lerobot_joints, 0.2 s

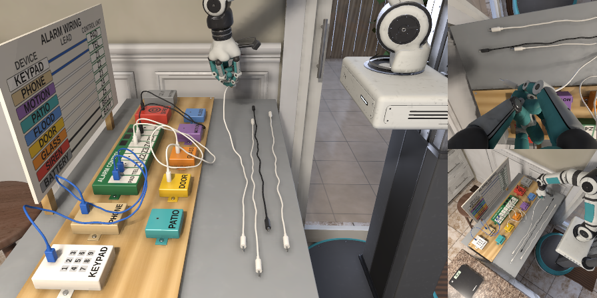R joints 18 24 112 -10 49 -41, 493 -172 990, -13 -9 -99, 86 49 -16, 15, tips 0 32 88, 3 -4 142, -4 -9 126, -4 2 141, 18 5 104. Torso joints 734. Base. Camera 459 944 1377, 4 -87 -49, -100 -4 -1
{"j1.pos": 17.9, "j2.pos": 24.5, "j3.pos": 112.1, "j4.pos": -9.6, "j5.pos": 49.3, "j6.pos": -40.9, "grip.pos": 10, "thumb_x.pos": 0.0, "thumb_y.pos": 31.9, "thumb_z.pos": 87.6, "index_x.pos": 3.1, "index_y.pos": -4.1, "index_z.pos": 141.8, "middle_x.pos": -4.3, "middle_y.pos": -8.9, "middle_z.pos": 126.2, "ring_x.pos": -4.3, "ring_y.pos": 2.4, "ring_z.pos": 141.2, "little_x.pos": 17.9, "little_y.pos": 4.5, "little_z.pos": 103.5, "t1.pos": 733.8, "forward.pos": 0.0, "left.pos": 0.0, "turn_left.pos": 0.0}

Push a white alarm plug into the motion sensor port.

{"j1.pos": 21.2, "j2.pos": 25.1, "j3.pos": 109.3, "j4.pos": 3.8, "j5.pos": 51.2, "j6.pos": -52.1, "grip.pos": 14, "thumb_x.pos": 0.0, "thumb_y.pos": 27.8, "thumb_z.pos": 100.1, "index_x.pos": -8.8, "index_y.pos": 4.4, "index_z.pos": 131.7, "middle_x.pos": -12.0, "middle_y.pos": -16.4, "middle_z.pos": 112.1, "ring_x.pos": 5.9, "ring_y.pos": -6.9, "ring_z.pos": 131.2, "little_x.pos": 19.8, "little_y.pos": 6.4, "little_z.pos": 93.3, "t1.pos": 733.7, "forward.pos": 0.0, "left.pos": 0.0, "turn_left.pos": 0.0}
